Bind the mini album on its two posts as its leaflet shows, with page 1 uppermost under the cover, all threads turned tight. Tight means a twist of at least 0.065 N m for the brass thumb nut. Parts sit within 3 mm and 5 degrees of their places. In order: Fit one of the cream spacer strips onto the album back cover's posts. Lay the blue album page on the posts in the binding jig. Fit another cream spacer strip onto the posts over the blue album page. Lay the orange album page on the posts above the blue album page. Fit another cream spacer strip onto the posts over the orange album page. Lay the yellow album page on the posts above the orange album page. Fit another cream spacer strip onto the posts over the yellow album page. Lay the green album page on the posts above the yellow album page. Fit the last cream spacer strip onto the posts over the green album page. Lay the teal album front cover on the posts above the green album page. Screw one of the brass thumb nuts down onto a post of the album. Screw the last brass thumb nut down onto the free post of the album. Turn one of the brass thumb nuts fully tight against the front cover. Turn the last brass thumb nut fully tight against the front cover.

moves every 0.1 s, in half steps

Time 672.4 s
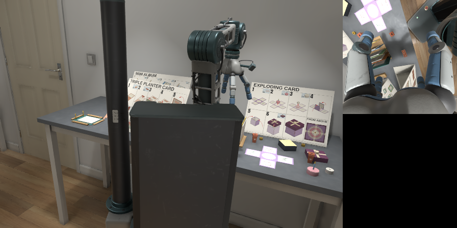C519 R563565506500600500400500501160t500407658i593500658m500593658r407500658e528511444

hold
R511488496
R531468492
R545454490
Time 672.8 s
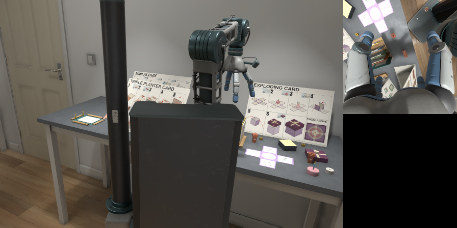C519 R567561505500600500400500501160t500407658i593500658m500593658r407500658e529511444

R549452489
R546452487
R546452487
R535466492
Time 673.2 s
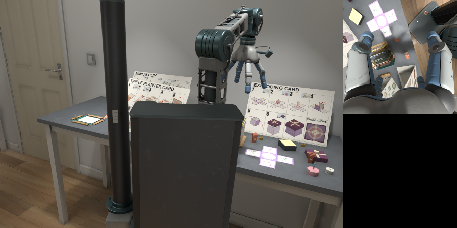C519 R577551502500600500400500501160t500407658i593500658m500593658r407500658e535510448

R518486497
hold
hold
B500500501
B503500508
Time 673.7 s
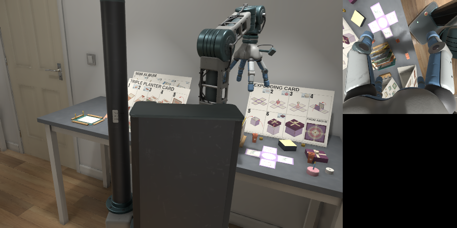C519 R578550502500600500400500501160t500407658i593500658m500593658r407500658e536510449

B508500520
R496500503 B514500534
B518501546
B522501557
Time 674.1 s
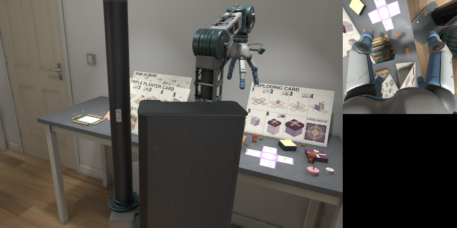C519 R569550513500600500400500492160t500407658i593500658m500593658r407500658e532510456

R498500502 B525502563
B527502568
B529502571
B529502572
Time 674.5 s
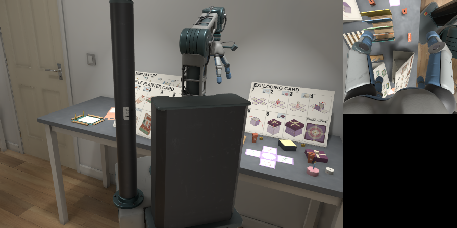C519 R544550535500600500404500471160t500407658i593500658m500593658r407500658e520510472

B528502571
B527502566
B525502559
B521501551
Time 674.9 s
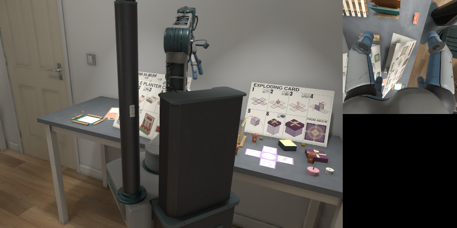C519 R515550551500600500412500452160t500407658i593500658m500593658r407500658e505510484

B516501540
B512501529
B507501517
R504500500 B505501508
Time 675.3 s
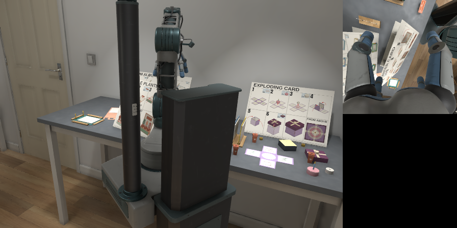C519 R501550557500600500417500444160t500407658i593500658m500593658r407500658e498510489

B512501510
B527501522
R491502505 B541502532
R491502504 B550502538
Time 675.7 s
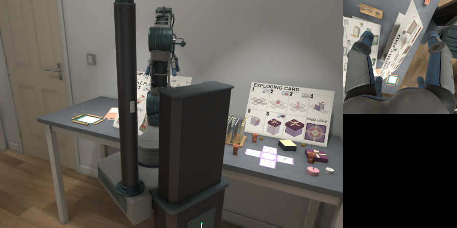C519 R487550565500600500421500438160t500407658i593500658m500593658r407500658e488510498

B553502539
B549502537
B540501530
B526501519
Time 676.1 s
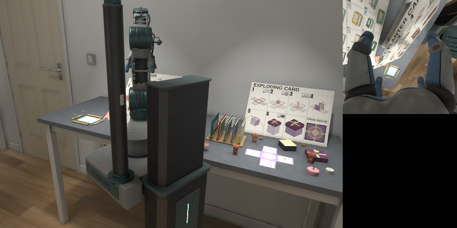C519 R461550579500600500429500430160t500407658i593500658m500593658r407500658e468510513

R507498497 B511500507
hold
hold
hold
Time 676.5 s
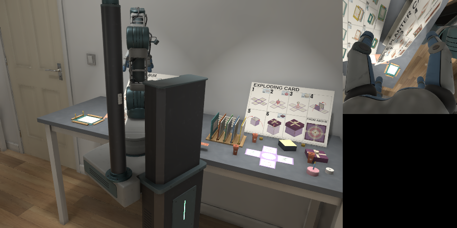C519 R457550582500600500430500429160t500407658i593500658m500593658r407500658e466510515

hold
hold
hold
hold
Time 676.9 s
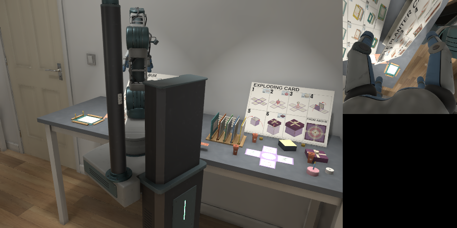C519 R456550582500600500430500429160t500407658i593500658m500593658r407500658e466510515

hold
hold
E498500
E484503
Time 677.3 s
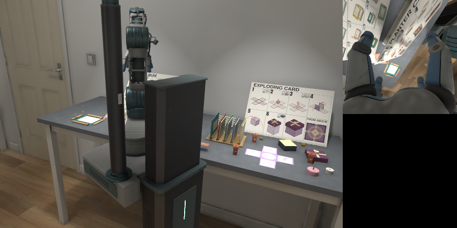C519 R456550582500600500430500429160t500407658i593500658m500593658r407500658e466510515

E457508
E424514
E394519
E372523
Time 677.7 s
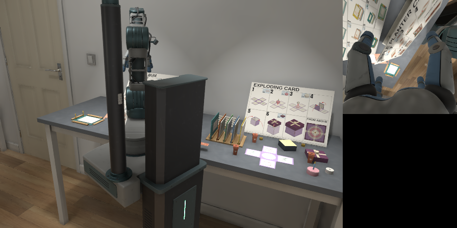C519 R456550582500600500430500429160t500407658i593500658m500593658r407500658e466510515

E362525
E364525
E380522
E406517
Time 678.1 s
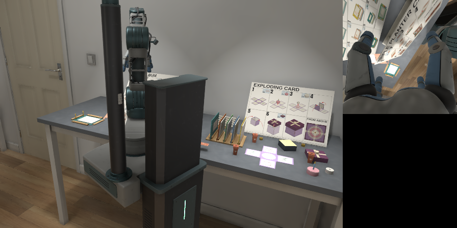C519 R456550582500600500430500429160t500407658i593500658m500593658r407500658e466510515

E441511
hold
hold
hold
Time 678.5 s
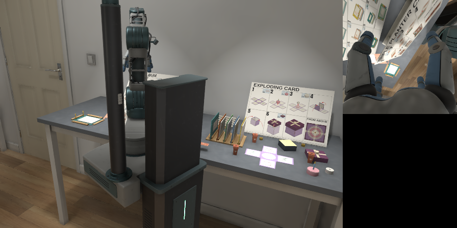C519 R456550582500600500430500429160t500407658i593500658m500593658r407500658e466510515

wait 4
Ri504500498r496500498
Ri513500494r487500494
Ri519500490r481500490
Ri520500488r480500488
